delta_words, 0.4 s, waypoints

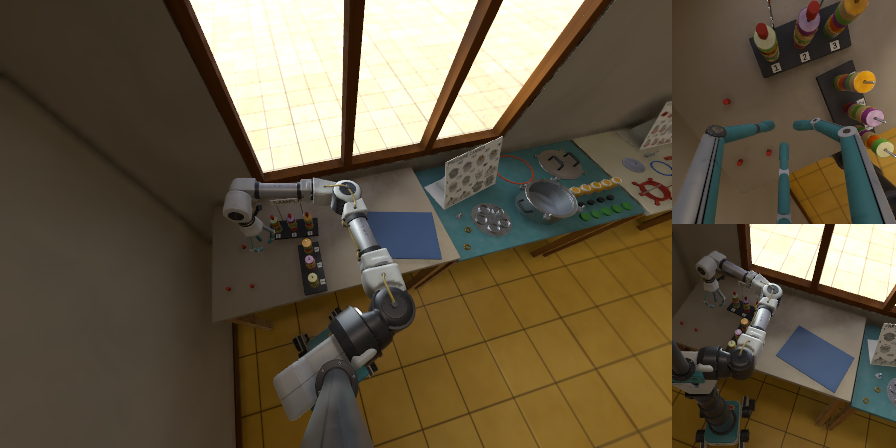R -319 896 391, 0 100 0, 72 0 -69, 33, tips 0 -23 200, 19 11 200, -20 12 200. Base. Camera 1094, 0 88 48, 100 0 0

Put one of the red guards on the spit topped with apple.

R left 1 open 1t500500500i500500500m500500500 B491622481
